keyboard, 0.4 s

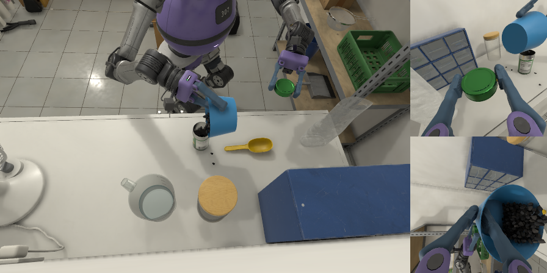R 67 492 338, 88 20 -43, -15 98 14, 3. L 277 541 447, -32 21 -92, -94 0 33, 63. Camera 742, 5 89 45, 100 -5 0

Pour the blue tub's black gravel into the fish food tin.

R> a2 w19 k11 l1 x3 L> x9
